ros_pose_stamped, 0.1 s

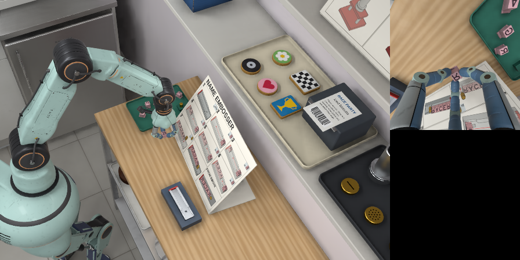R 362 -271 83, 1 0 -100, 98 -22 1, 19, tips 0 -17 146, 16 9 146, -15 9 146. Base. Camera -484 -876 1544, 51 29 -81, 54 -84 5
pose: {position: {x: 0.3617, y: -0.2713, z: 0.0829}, orientation: {x: 0.781, y: 0.624, z: 0.005, w: 0.001}}
gripper: {position: 0.0194}
thumb: {thumb_x: 0.0000, thumb_y: -0.0171, thumb_z: 0.1462}
index: {index_x: 0.0158, index_y: 0.0091, index_z: 0.1460}
middle: {middle_x: -0.0152, middle_y: 0.0092, middle_z: 0.1460}
base: {forward: 0.0000, left: 0.0000, turn_left: 0.000}

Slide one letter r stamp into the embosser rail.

pose: {position: {x: 0.3154, y: -0.3145, z: 0.0842}, orientation: {x: 0.770, y: 0.638, z: 0.000, w: 0.000}}
gripper: {position: 0.0042}
thumb: {thumb_x: 0.0000, thumb_y: -0.0152, thumb_z: 0.1455}
index: {index_x: 0.0137, index_y: 0.0076, index_z: 0.1451}
middle: {middle_x: -0.0129, middle_y: 0.0076, middle_z: 0.1452}
